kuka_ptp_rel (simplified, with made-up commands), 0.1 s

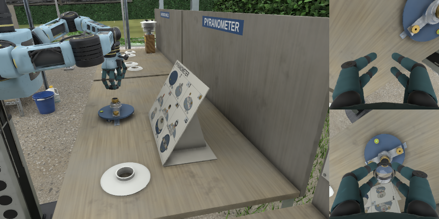R joints 95 14 -90 94 -85 92 -159, 426 15 161, -1 -1 -100, 52 86 -1, 29, tips 19 -22 130, 19 23 131, -19 23 130, -19 -22 131. L joints 117 48 -119 107 -75 77 -87, 463 201 148, 0 0 -100, -76 -65 0, 30, tips 19 24 131, 19 -23 131, -19 -23 131, -19 23 131. Torso joints 721. Base. Camera 369 -1072 498, 25 88 -41, 96 -28 -3

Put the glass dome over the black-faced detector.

R: PTP_REL {A1 -0.08, A2 -0.05, A3 -0.04, A4 -0.07, A5 -0.09, A6 -0.05, A7 -0.03}
R: GRIP(13.9)
L: GRIP(30.6)
